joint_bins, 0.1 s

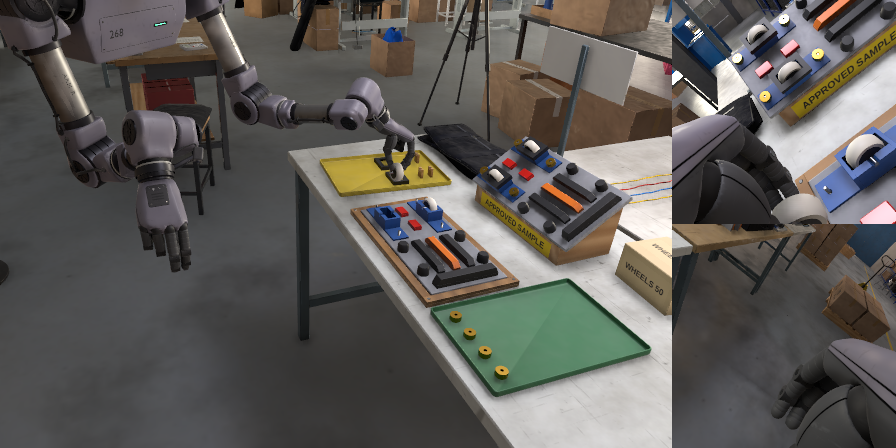R joints 2 -8 118 -29 -88 28, 443 -300 214, 0 0 -100, 79 -61 0, 29, tips 15 25 124, 22 69 125, 5 69 125, -11 40 66, -27 38 60. L joints 13 10 88 -18 -77 51, 528 419 141, 0 0 -100, -64 -77 -1, 16, tips 15 -30 124, 22 -62 125, 5 -61 126, -12 -43 55, -28 -40 50. Torso joints 597. Base. Camera 1100 -874 773, -44 74 -50, 86 52 2

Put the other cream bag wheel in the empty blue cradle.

128 128 128 128 128 128 78 128 128 128 128 128 128 128 128 128 128 128 128 128 128 128 131 117 124 117 129 129 3 128 128 128 128 128 128 128 128 128 128 128 128 128 128 128 128 128 128 128
